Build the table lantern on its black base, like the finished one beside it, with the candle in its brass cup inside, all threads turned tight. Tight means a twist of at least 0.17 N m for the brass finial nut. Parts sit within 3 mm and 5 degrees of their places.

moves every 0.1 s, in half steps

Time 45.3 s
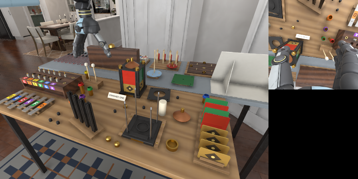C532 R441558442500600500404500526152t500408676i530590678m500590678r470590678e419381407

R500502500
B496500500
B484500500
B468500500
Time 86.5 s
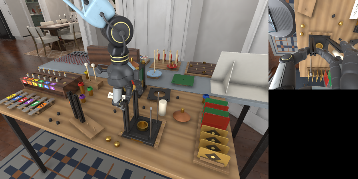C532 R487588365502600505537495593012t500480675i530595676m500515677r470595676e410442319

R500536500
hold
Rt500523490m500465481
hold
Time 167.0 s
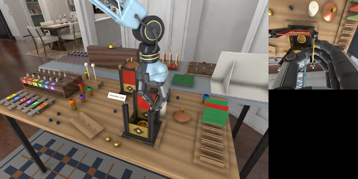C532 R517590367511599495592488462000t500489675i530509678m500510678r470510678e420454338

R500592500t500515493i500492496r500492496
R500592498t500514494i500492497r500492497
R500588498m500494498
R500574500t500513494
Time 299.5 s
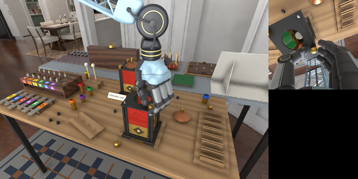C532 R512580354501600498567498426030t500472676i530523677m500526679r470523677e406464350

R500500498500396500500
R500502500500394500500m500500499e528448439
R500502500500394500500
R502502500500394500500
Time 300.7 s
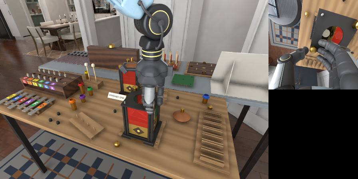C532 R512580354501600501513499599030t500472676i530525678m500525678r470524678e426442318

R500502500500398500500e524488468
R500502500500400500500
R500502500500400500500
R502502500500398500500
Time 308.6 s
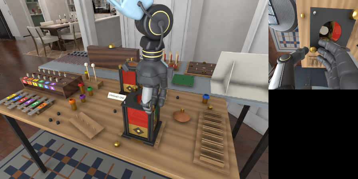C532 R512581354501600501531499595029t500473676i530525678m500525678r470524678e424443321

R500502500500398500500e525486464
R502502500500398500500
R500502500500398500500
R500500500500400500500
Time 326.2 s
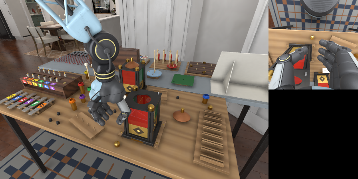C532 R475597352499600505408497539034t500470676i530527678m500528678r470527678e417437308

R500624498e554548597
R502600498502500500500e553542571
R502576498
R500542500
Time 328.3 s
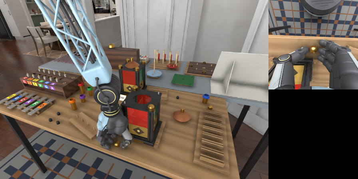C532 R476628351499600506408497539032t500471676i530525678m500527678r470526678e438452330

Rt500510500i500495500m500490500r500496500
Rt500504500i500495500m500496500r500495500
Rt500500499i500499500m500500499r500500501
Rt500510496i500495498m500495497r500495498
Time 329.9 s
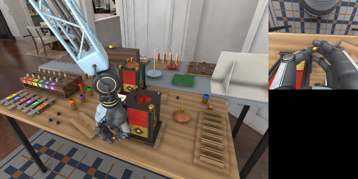C532 R476618351499600506408496539016t500485673i530506673m500524679r470506674e428444322

R500376500t500505499i500504502m500484495r500503502
R500370500t500504499m500485495r500503501
R500366500t500503499i500503501m500486496r500503501
R503366504498496500500t500501500i500504502m500488497r500504502
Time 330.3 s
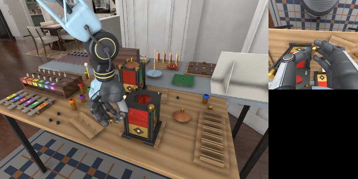C532 R475589352499600507408496539017t500483675i530510676m500523679r470510676e417434298

R514382516498472500500t500501500m500490497r500504502
R529402534498442500500t500504499i500503501m500494499
R539442549498426500500t500498501i500504501m500502501r500504501
R540472553498424500500
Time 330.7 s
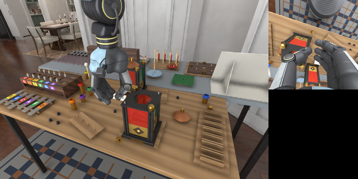C532 R480569357497600505400497508006t500484675i530514677m500514677r470514678e417431287

R527494535498448500500
R512500516
R500502500502496500500
hold
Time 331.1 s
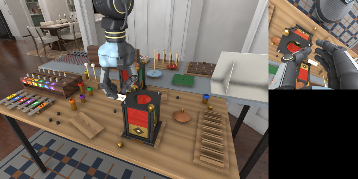C532 R483568361496600504401496485010t500482676i530516678m500516678r470516678e418432293

hold
hold
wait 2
Rt500495502i500508503m500505502r500508503
Rt500477507i500532507m500524507r500531506
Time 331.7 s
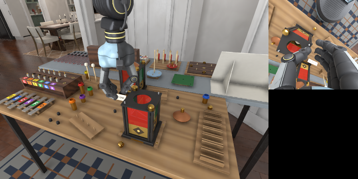C532 R483568361496600504401496485011t500482676i530516678m500516678r470517678e418432293

Rt500454507i500563502m500549506r500563502
Rt500437500i500583486m500561499r500583486
Rt500445493i500566480m500550493r500566481
Rt500466492
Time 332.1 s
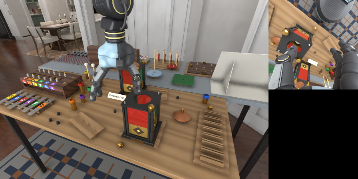C532 R483568361496600504401496485132t500423682i530601673m500579682r470601673e418432293

Rt500484494i500516490r500516490
Ri500514489r500512490
Rm500501500r500511491
R498502498500498500500t500502499m500496500
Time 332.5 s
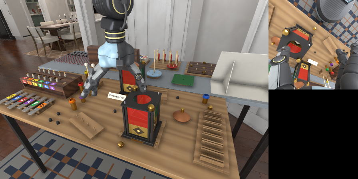C532 R483568361496600504401496485152t500408676i530622659m500590678r470621660e418432293

R495502495500494498500t500506500m500492500
R493504491499490496500t500509500m500490500
R493504491499488494500t500510500m500490500
R493504491499490494500t500510500m500490500
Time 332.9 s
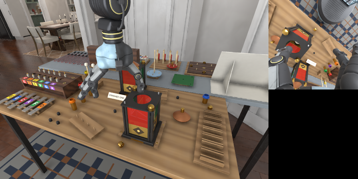C532 R482568360497600504402498481140t500416676i530624657m500580678r470625657e417432291

R493502491499490496500t500508500m500490500
R495502491499490496500t500506500m500490500
R495504493499490496500t500506500m500489500
R493504493501490496500t500507499m500489499
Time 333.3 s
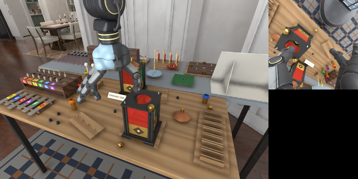C532 R481568358500600504404501474118t500426677i530624657m500567678r470625657e417431288

R493504491501490496500t500508499m500489499
R492502489499490496500t500508499m500489500
R493504491499490496500t500508500m500489501
R493504491499490494500t500509500m500489500
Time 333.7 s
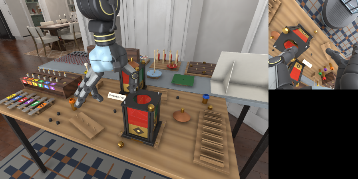C532 R480568356503600504406504466093t500435676i530624657m500552678r470625657e417430284

R493504491499490494500t500509500m500489500
R493502491499490496500t500510500m500489500
R495504493499490496500t500509500m500488500
R495504491499490496500t500509500m500488500
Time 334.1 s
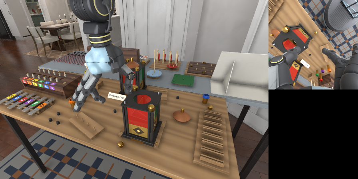C532 R478569355506600504409508459069t500446676i530624657m500538678r470625657e416430280

R493504491499490496500t500510500m500489500
R493502491499490496500t500511500m500495500
R495502491501490496500t500512500m500496500
R495504491499488494500t500512500
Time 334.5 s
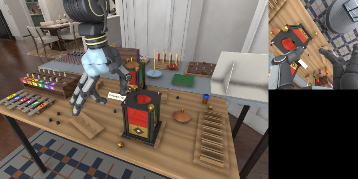C532 R477569353509599505412510453048t500458676i530624657m500529678r470625657e416429277

R493504491499488494500t500512500
R493502493499490496500t500503499m500494498
R493502491501490496500t500511497i500495504m500480494r500497503
R492504489499492496500t500503500i500501500m500501500r500499500
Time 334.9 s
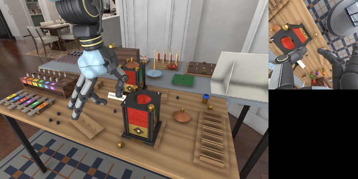C532 R476569351512599505417513447029t500467675i530623658m500520676r470624657e416429273

R490506487500494498500t500502500i500501499m500502501
R490504487t500500501m500511503r500502498
R490504485i500501499
R490504483
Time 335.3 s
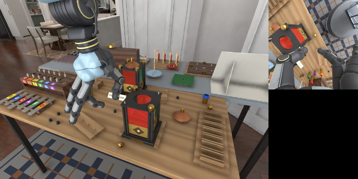C532 R474569349513599506418514444032t500470675i530624657m500526678r470625657e416429269

R490504483
R494514489
R499532496
R504548501
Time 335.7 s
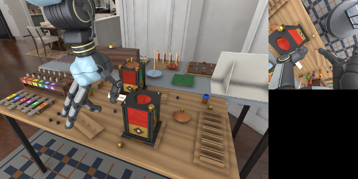C532 R473572346513599506418514444033t500470676i530625656m500527678r470625657e416429269

R507554503
R508554501
R508556503
R507556503
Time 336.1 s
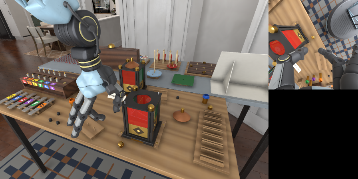C532 R474583347513599505418514444033t500470676i530625656m500527678r470625657e416430282

R507556503
R507554503
R508556503
R508556503
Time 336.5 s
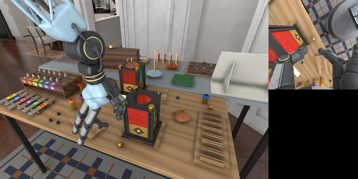C532 R475592347513599505418514444033t500470676i530625656m500527678r470625657e418433295

R508556503e525516549
R507554503e534516542
R506554501e540516537
R507556503e543518534
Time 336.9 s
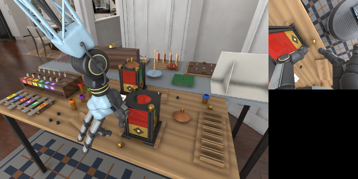C532 R477604348513599505418514444033t500470676i530625656m500527678r470625657e424437305

R507556503e545520534
R508554503e547520532
R508550503e545520530
R504538501e533516520
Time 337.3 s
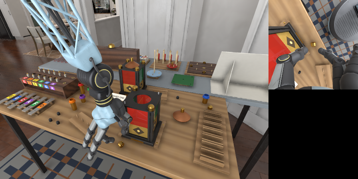C532 R478615349513599505418514444033t500470676i530625656m500527678r470625657e434441314

R502520500e515506504
Re501498496
R500500500500500498500
hold
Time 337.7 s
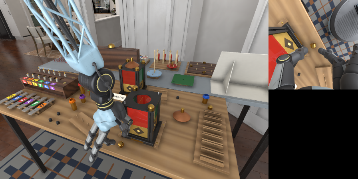C532 R479617349513599506418514444033t500470676i530625656m500527678r470625657e436443315

hold
hold
R502518500e518504499
R502532502e532512510
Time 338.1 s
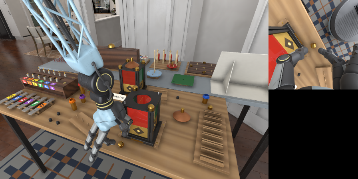C532 R478618349514599505418514444033t500470676i530625656m500527678r470625657e436443316

R504540501
R504538501
R502534502
R502530502
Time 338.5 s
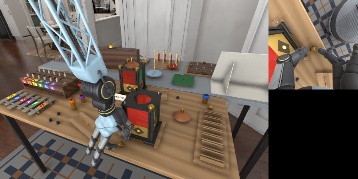C532 R479625349513599505418514444033t500470676i530625656m500527678r470625657e442448321

R502518500
hold
R500502500
hold
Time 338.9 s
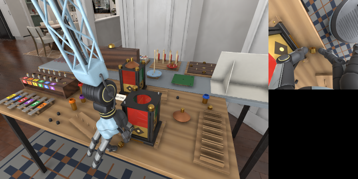C532 R479627349513599505418514444033t500470676i530625656m500527678r470625657e444449323

hold
R500504500
hold
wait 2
Rt500503500m500497500
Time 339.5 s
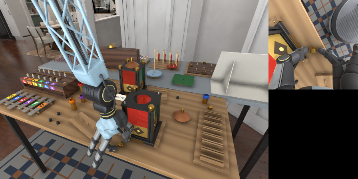C532 R479627349513599505418514444033t500470676i530625656m500527678r470625657e444449323

Rt500504500m500495500
Rt500504500
Rt500504500m500495500
Rt500504500m500495500
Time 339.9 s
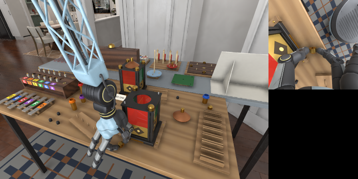C532 R479627349513599505418514444023t500475676i530625656m500521678r470625657e444449323

Rt500504500m500495500
Rt500499500m500499500
Rt500502499i500498502m500495498r500498502
R500504500t500505498i500494505m500491496r500493506
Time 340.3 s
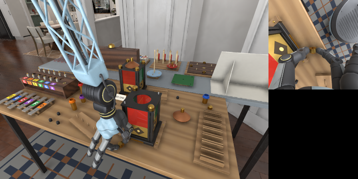C532 R479627349513599505418514444020t500475676i530624657m500519678r470624658e444449323

Rt500507498i500493506m500491497r500493506
Ri500492506r500492506
Ri500492506r500492506
Ri500492506m500491497r500492506
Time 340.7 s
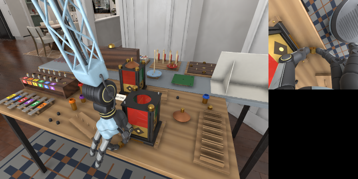C532 R479628349513599505418514444018t500477675i530615664m500518678r470615665e444449324

Ri500492505r500492505
Ri500492505r500492505
Rt500506498i500492505r500492505
Ri500492505r500492505
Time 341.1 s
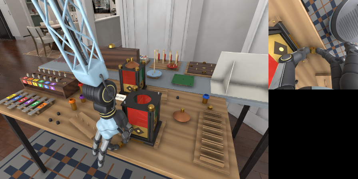C532 R479628349513599505418514444018t500477675i530604671m500518677r470604672e444449324

Ri500492504r500493504
R500504500i500493503
Ri500494503
hold
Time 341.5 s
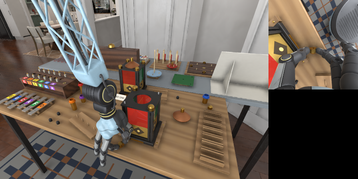C532 R479628349513599505418514444018t500477675i530596676m500518677r470599675e444449324

Rr500498501
hold
Ri500505497r500504498
hold
Ri500505497r500505497
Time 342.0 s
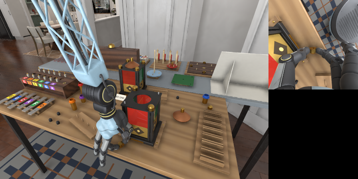C532 R479628349513599505418514444018t500477675i530598674m500518677r470601674e444449324

Ri500505497r500505497
Ri500505497r500505497
Ri500505497r500505497
Ri500505497r500505497
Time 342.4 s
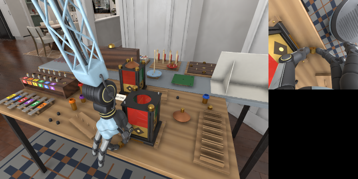C532 R479628349513599505418514444018t500477675i530604671m500518677r470606671e444449324

Ri500505497r500505497
hold
hold
R498478498e497478462
